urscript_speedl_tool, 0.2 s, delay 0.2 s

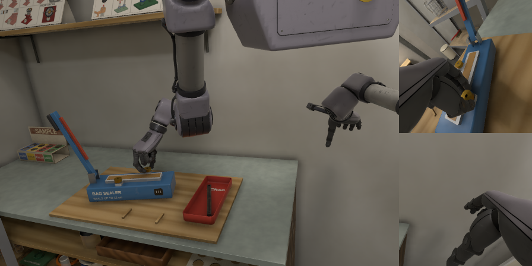R 435 398 962, 2 94 34, 68 -26 69, 96, tips 15 -12 123, 26 105 124, 5 106 125, -16 106 122, -40 102 103. L -237 470 978, 0 100 0, 79 0 61, 19, tips 16 -29 124, 22 -63 126, 5 -64 125, -11 -40 62, -27 -37 56. Base. Camera 570, -3 34 94, 100 9 0

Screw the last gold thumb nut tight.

speedl(in_tool([0.000, 0.000, 0.000, 0.00, 0.00, 0.00]), a=5) # right
rq_move(0) # right
set_thumb([0.000, 0.000, 0.000]) # right
set_index([0.000, 0.000, 0.000]) # right
set_middle([0.000, 0.000, 0.000]) # right
set_ring([0.000, 0.000, 0.000]) # right
set_little([0.000, 0.000, 0.000]) # right
speedl(in_tool([0.000, 0.000, 0.000, 0.00, 0.01, 1.94]), a=5) # left
rq_move(243) # left
set_thumb([-0.001, -0.022, -0.007]) # left
set_index([0.000, 0.007, -0.006]) # left
set_middle([0.000, 0.006, -0.004]) # left
set_ring([0.000, -0.003, -0.005]) # left
set_little([0.000, -0.005, -0.006]) # left
set_base([0.000, 0.000, 0.00])
